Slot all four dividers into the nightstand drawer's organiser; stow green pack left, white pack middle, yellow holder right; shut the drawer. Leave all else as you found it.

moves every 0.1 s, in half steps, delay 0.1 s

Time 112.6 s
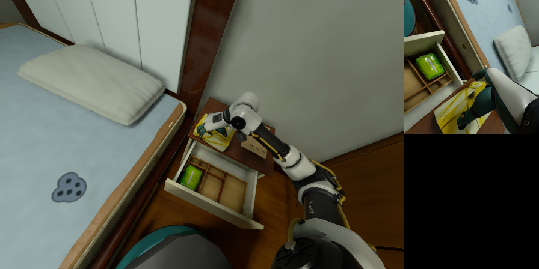C554 R546622333530594515405529505096t515488623i523605624m506607625r490541566l479539560e609581269 E467531

R572478585506512504500
R578492583508516505500
R580500581511518507500
R583506577515518507500
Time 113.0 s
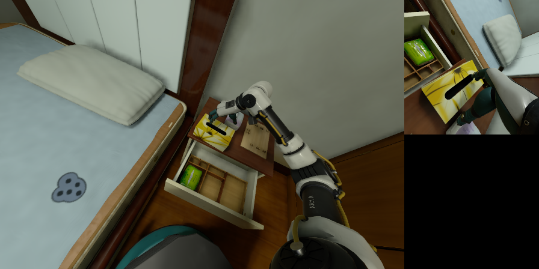C554 R561619354527595516404525516096t515488623i523605624m506607625r490541566l479539560e606578274 E467531

R583508575517518509500
R587510570519520511500
R587512566521522515500
R586512560521522517500
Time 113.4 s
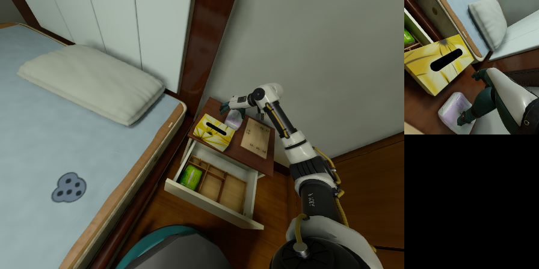C554 R574622368522595522406515529096t515488623i523605624m506607625r490541566l479539560e605578275 E467531

R576514551521522517500
R552522533515516513500
R529530516511510507500
R510520503
